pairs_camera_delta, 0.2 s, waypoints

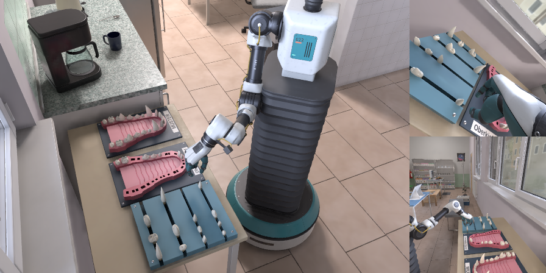R -32 141 1414, -1 73 69, -90 29 -32, 14, tips 15 26 125, 15 68 125, 6 43 73, -10 40 66, -21 39 59. Base. Camera 1145, 0 -72 -69

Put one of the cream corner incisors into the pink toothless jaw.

position x=+12 y=+26 z=-7 rotation rx=+0.1 ry=+1.9 rz=+2.4 grip=-1 thumb thumb_x=+0 thumb_y=+0 thumb_z=+0 index index_x=+0 index_y=+0 index_z=+0 middle middle_x=+0 middle_y=+0 middle_z=+1 ring ring_x=+0 ring_y=+0 ring_z=-1 little little_x=+0 little_y=+0 little_z=+0 | base forward=+0 left=+0 turn_left=+0.0
